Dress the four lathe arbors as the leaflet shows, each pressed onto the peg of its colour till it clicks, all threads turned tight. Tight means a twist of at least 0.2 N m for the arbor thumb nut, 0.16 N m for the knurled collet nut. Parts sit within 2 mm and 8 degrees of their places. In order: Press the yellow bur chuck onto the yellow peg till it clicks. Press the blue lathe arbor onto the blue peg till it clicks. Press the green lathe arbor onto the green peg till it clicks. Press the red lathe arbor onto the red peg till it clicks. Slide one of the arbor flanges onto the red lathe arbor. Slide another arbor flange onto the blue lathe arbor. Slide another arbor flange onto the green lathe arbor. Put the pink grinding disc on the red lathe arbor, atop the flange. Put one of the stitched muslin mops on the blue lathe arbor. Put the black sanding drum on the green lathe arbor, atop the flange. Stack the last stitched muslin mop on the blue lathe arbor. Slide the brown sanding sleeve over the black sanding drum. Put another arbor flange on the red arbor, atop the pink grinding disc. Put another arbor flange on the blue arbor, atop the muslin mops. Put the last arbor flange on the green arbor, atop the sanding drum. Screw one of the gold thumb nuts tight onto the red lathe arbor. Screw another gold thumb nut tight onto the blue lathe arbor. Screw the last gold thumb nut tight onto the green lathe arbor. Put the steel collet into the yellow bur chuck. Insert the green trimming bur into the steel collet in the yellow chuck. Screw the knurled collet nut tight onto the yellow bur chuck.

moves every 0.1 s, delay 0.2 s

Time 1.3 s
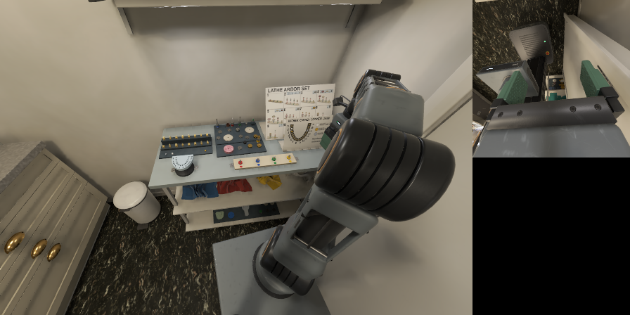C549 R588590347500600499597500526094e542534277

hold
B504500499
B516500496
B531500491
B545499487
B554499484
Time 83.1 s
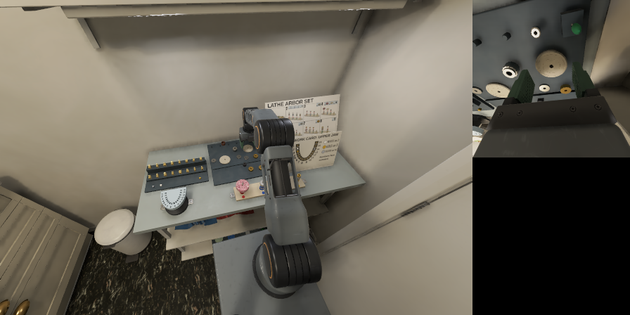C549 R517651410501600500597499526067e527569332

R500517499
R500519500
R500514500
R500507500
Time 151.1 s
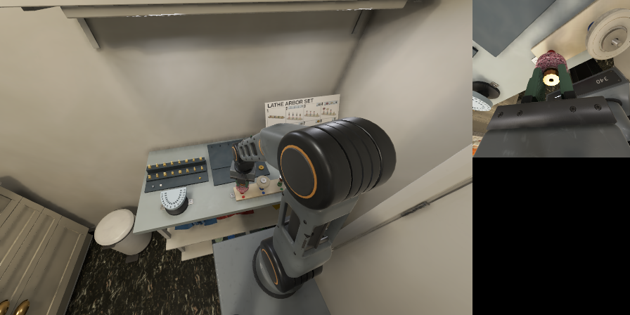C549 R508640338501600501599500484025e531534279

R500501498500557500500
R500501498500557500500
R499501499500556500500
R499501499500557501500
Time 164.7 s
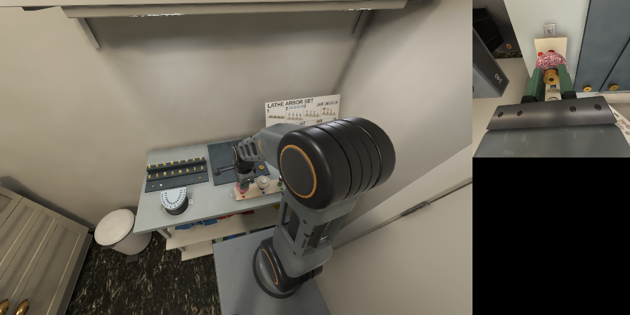C549 R508640338500600500474500597025e531534279

R501500499500556499500
R502500499500556500500
R502500499500557500500
R501500499500557500500
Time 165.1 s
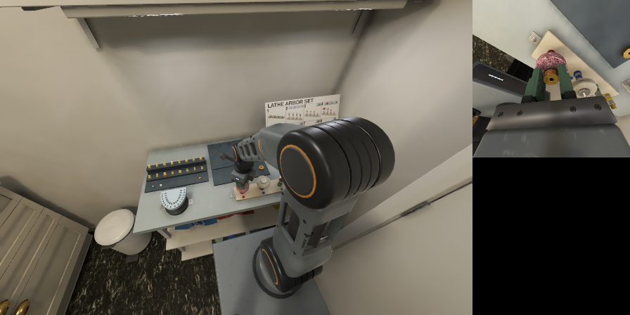C549 R508640338501600500546500589025e531534279

R501500498500556500500
R501500498500556500500
R501500498500557500500
R501500498499557500500
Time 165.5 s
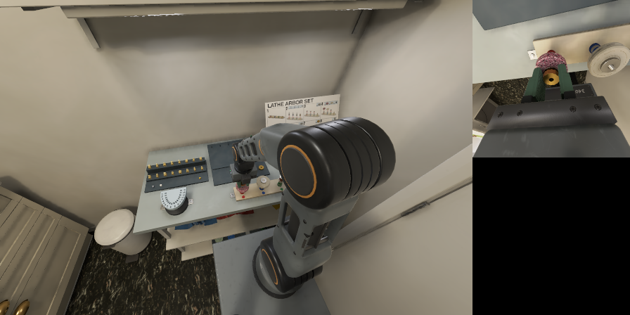C549 R508640338500600501599500516025e531534279

R500500498499557500500
R500500498500557500500
R500500498500557500500
R500500499500556500500
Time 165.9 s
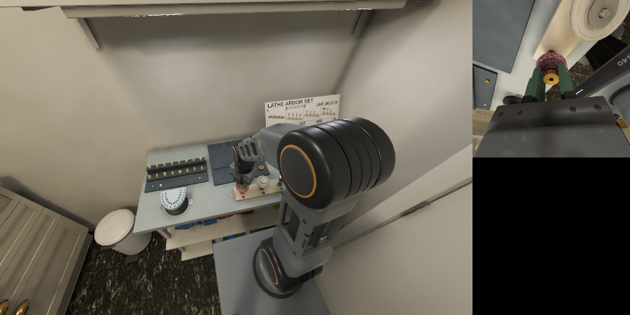C549 R508640338501600500584500446025e531534279

R499500499500556500500
R499500499500556500500
R500500499500557501500
R500500499500557500500
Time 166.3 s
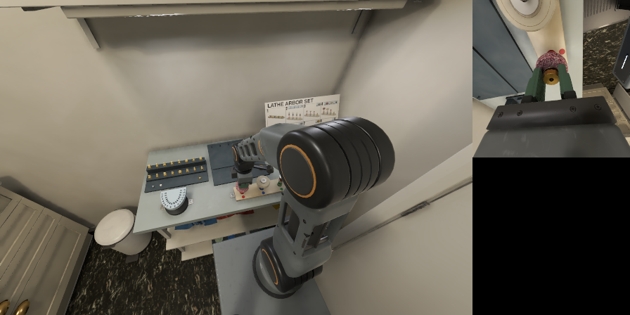C549 R508640338501600500505500400025e531534279

R500500499500557500500
R500500500500553500510
R500500500500533500508
R500500500500512500500
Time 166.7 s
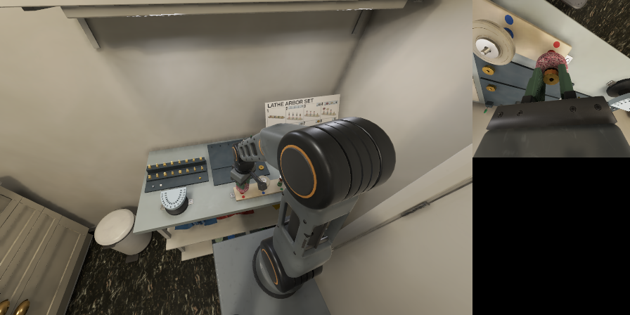C549 R508640338501600500430500429025e531534279

hold
hold
hold
hold
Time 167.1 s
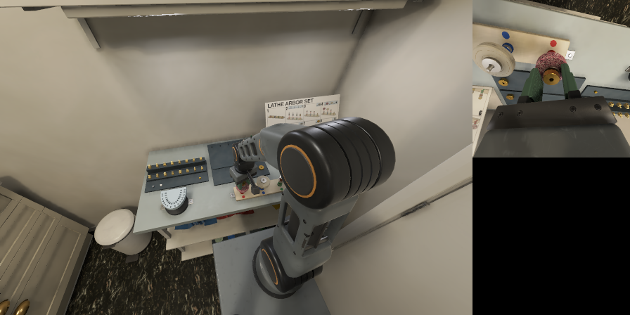C549 R508640338501600500417500444034e531534279

hold
R500500500500477500500
R500500500500454500500
R500500500500444500500
R500500500500444500500
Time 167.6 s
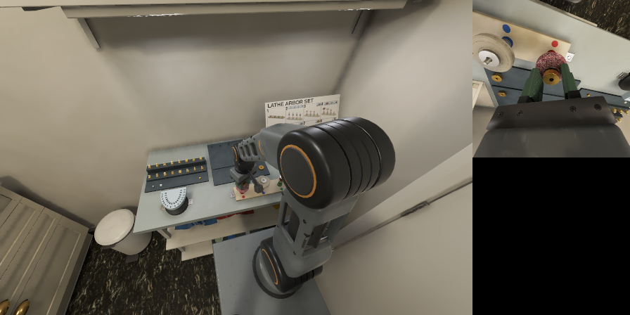C549 R508640338501600500432500427033e531534279

R500500500500443500500
R500499500500443500500
R500499500500443500500
R500500500500444500500
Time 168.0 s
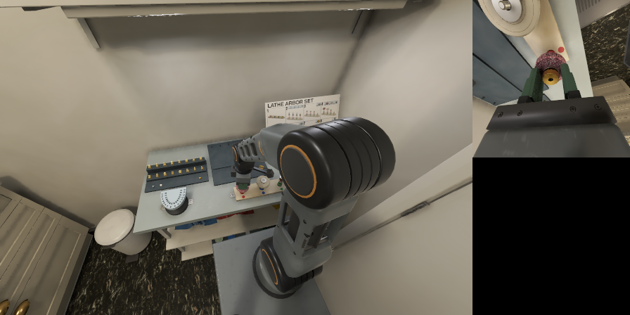C549 R508640338501600500508500400033e531534279

R500500500500444500500
R500500500500443500500
R500500500500443500500
R500500500500444500500
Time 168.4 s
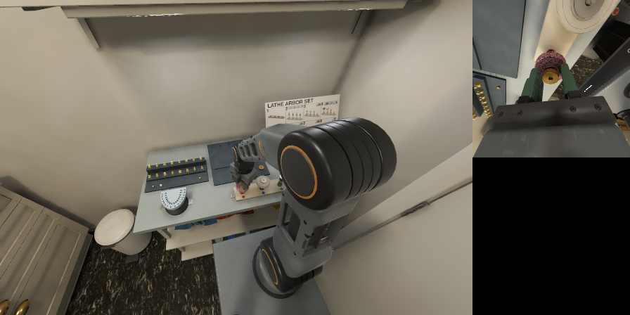C549 R508640338500600500579500439033e531534279

R500500500500444499500
R500500500500443499500
R500500500499443500500
R500500500499444500500
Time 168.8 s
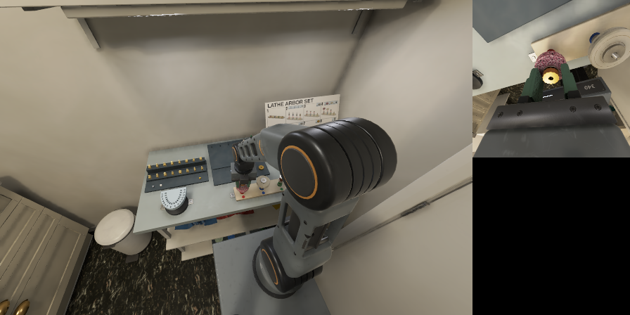C549 R508640338501600501598499518033e531534279

R500500500500444500500
R500500500500443500500
R500499500500443500500
R500499501500443500500
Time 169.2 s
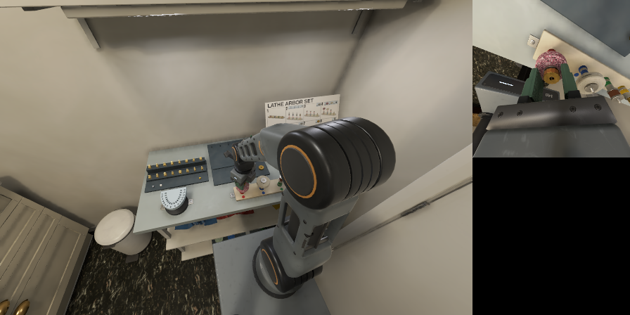C549 R508640338501600500553500585033e531534279

R500500500500443500500
R500500500500444500500
R500500500500444500500
R500500500500443500500
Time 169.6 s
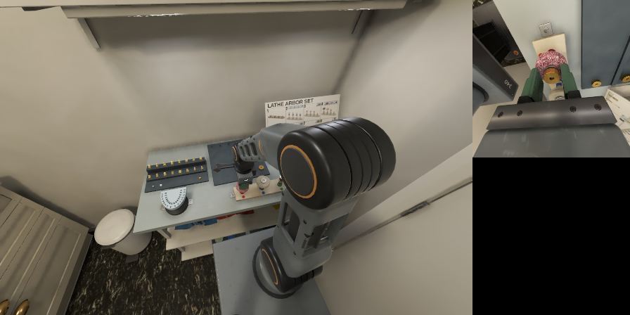C549 R508640338501600500472500596033e531534279

R500500500500443500500
R501500500500444500500
R501499500500444500500
R500500500500447500500
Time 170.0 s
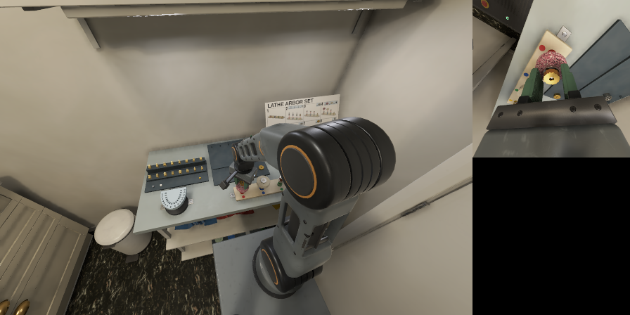C549 R508640338501600500410501543033e531534279

R500500500500466500500
R500500500
hold
R500500500500500500466
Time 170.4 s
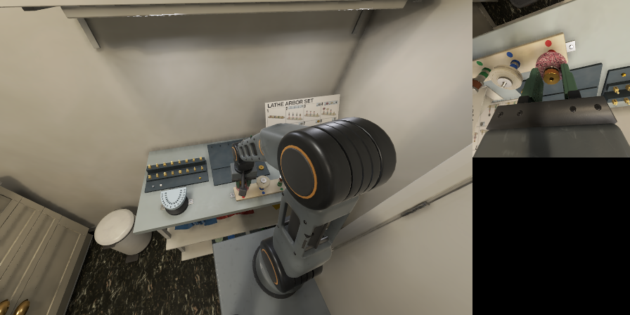C549 R508640338501600500401501484033e531534279

hold
hold
hold
hold
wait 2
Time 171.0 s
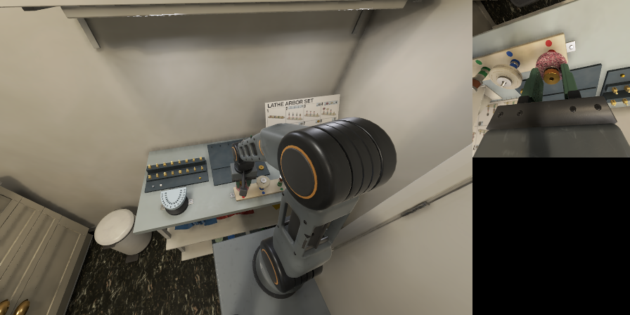C549 R508640338501600500401501484033e531534279

hold
R500500500500504500500
R500500500500522500500
R500500500500541500500
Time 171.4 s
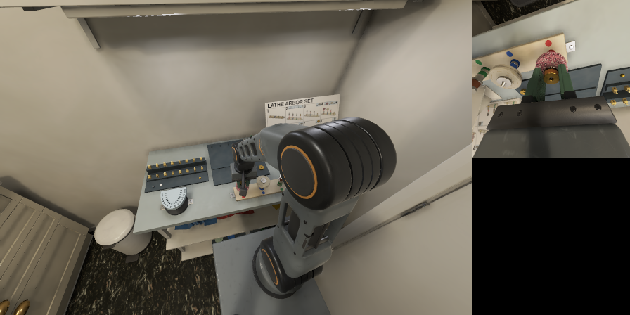C549 R508640338501600500401501484025e531534279

R500500500500551500500
R501500500500552500500
R501500500500552500500
R501500500500553500500
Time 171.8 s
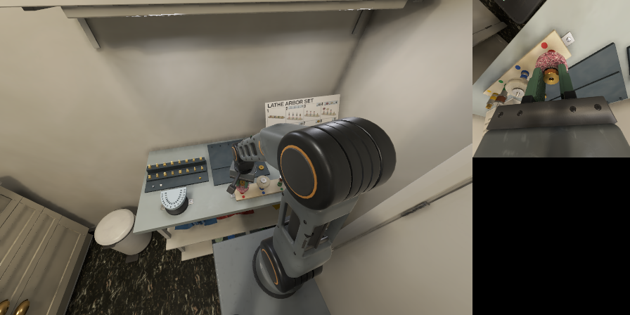C549 R508640338501600500406501533025e531534279

R501500500501553500500
R501500500501553500500
R501500500500552500500
R501500499500553500500
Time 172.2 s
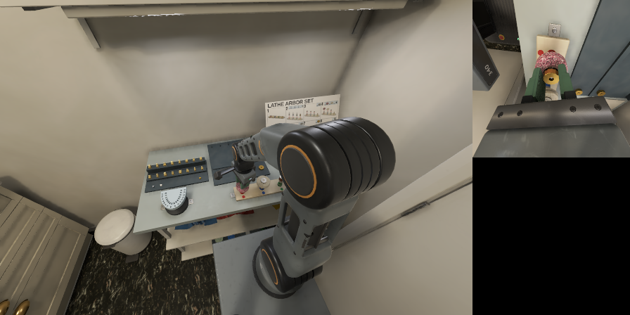C549 R508640338501600500456500590025e531534279

R501500499500553500500
R502500499500553500500
R502500499500552500500
R501500499500552500500
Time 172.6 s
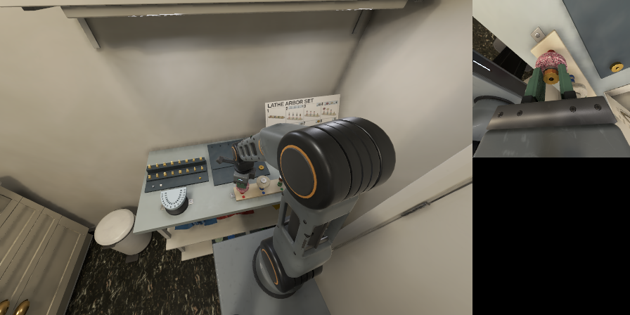C549 R508640338501600500523500597025e531534279

R501500499500553500500
R501500498500553500500
R501500498500553500500
R501500498500553500500
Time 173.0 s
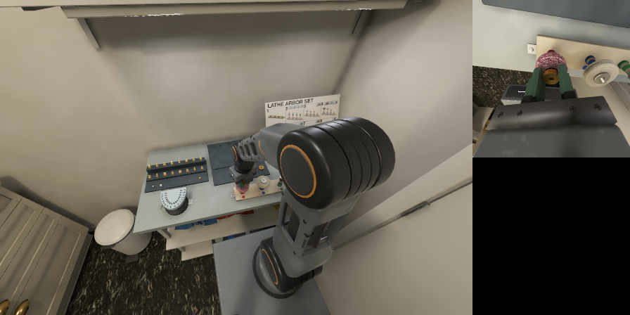C549 R508640338500600500589500546025e531534279

R501500498500553500500
R500500498500553500500
R500500498500553500500
R500500498500551500500
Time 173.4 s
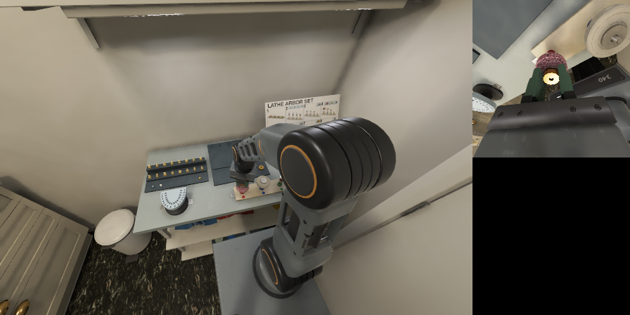C549 R508640338501600501595500470025e531534279

R500500499500544500500
R501500500500534500500
R501500500500520501500
hold
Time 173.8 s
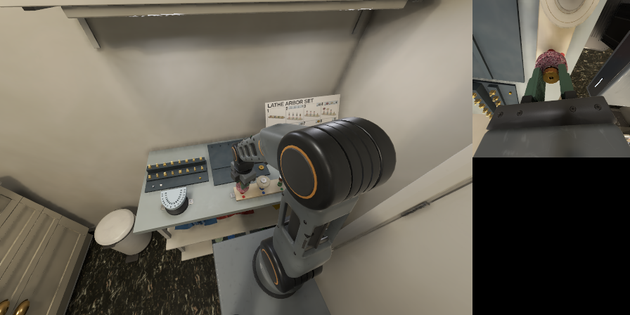C549 R508640338501600501552500415026e531534279

R501500499500502500500
hold
hold
R501500499499513500500
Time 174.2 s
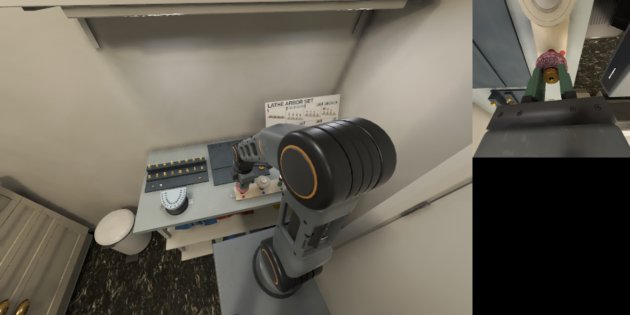C549 R508640338500600501537500407026e531534279

R500500499499523500500
R500500499500518500500
hold
hold
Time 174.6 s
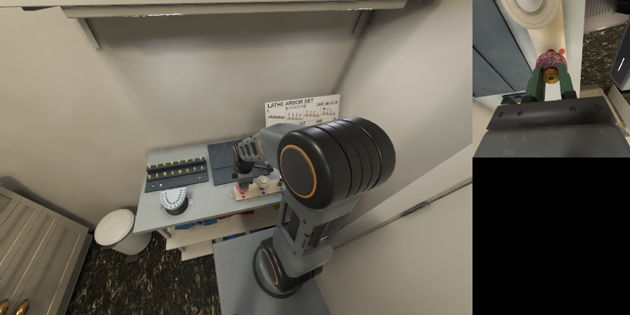C549 R508640338500600500518500402026e531534279

hold
R501500499500519500500
R501500499500538500500
R501500499500546500500
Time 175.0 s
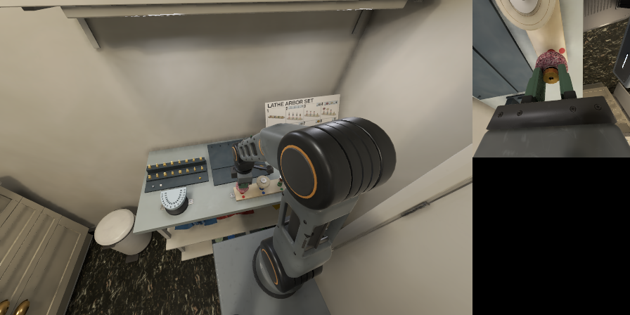C549 R508640338500600500515500401025e531534279

R500500499500546500500
R500500499500546500500
R500500500500543500510
R500500500500527500508
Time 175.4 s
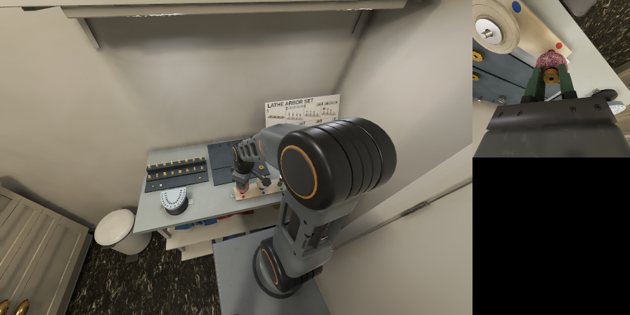C549 R508640338501600501450501414027e531534279

hold
R500500500500502500500
R500500500500497500500
R500500500500478500500
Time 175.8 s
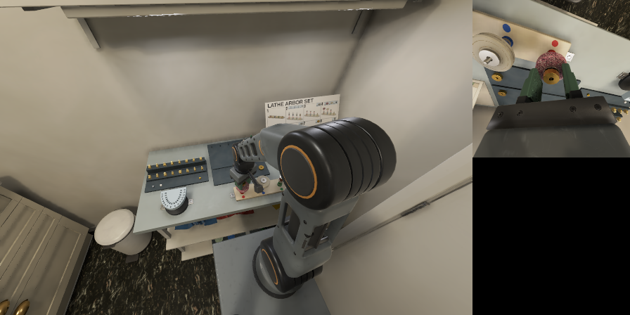C549 R508640338501600500425501434037e531534279

R500500500500457500500
R500500500500447500500
R500500500500446500500
R500500500500446500500
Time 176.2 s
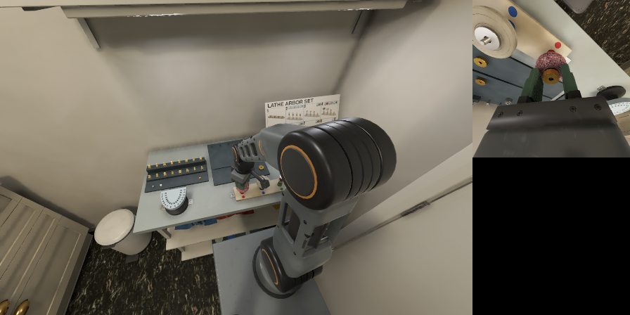C549 R508640338501600500458501409034e531534279

R500500500499446500500
R500500500499445500500
R500500500500445500500
R500500500500446500500
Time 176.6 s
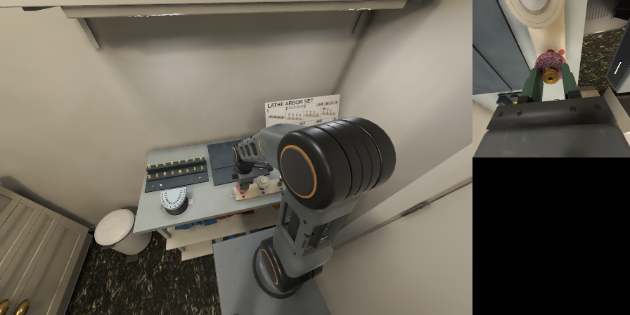C549 R508640338500600500536500407034e531534279

R500500500500449500500
R500500501500463500500
R500500500500480500500
R500500500500492500500
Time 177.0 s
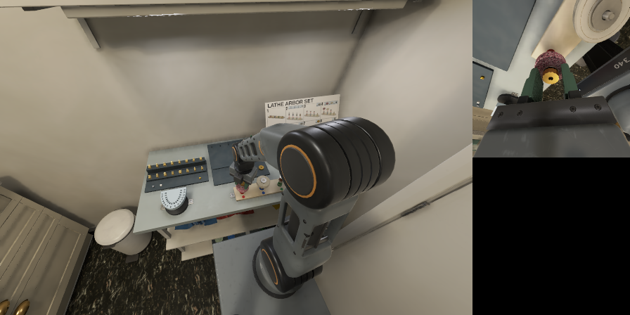C549 R508640338501600500590499457034e531534279

hold
hold
R502485502500499500500
R505473505500497500500
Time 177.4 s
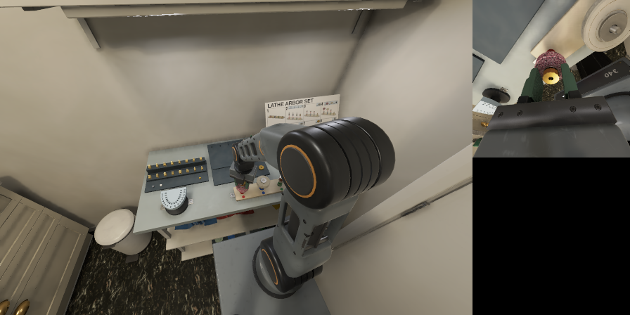C549 R508640338501600500595499468034e531534279

R512477516500491500500
R519491527500485500500
R523506533500482500500
R525515533500481499500
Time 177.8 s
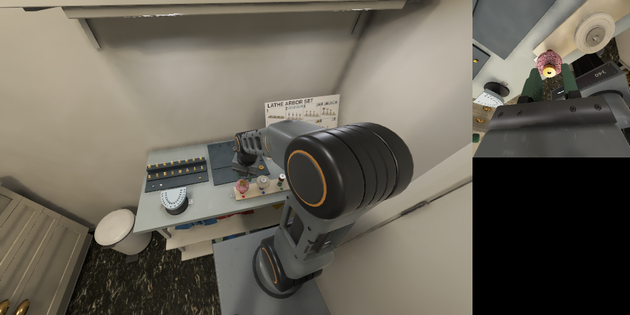C549 R512632343500600500597500477034e532533276

R525521533500481499500
R524524534500481500500
R524525533501481500500
R524525532501481500500
